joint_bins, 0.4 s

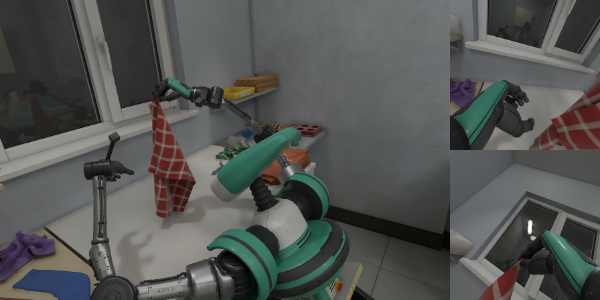R joints 154 28 -65 87 52 -53 51, 613 17 1292, 81 42 -42, 37 19 91, 0, tips 12 44 124, 21 50 125, 5 52 126, -13 47 122, -28 49 110. L joints 123 59 -48 96 95 -70 65, 637 184 1066, 16 -79 -59, -99 -14 -9, 36, tips 15 -22 124, 21 -72 125, 4 -73 125, -13 -73 122, -27 -75 110. Torso joints 24. Base. Camera -220 649 1442, 60 -72 -35, -79 -61 -9

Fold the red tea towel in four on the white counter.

128 128 128 128 128 128 128 0 128 128 128 128 128 128 128 128 128 128 128 128 128 128 128 140 93 129 74 147 103 77 95 128 128 128 128 128 128 128 128 128 128 128 128 128 128 128 128 128 128 128
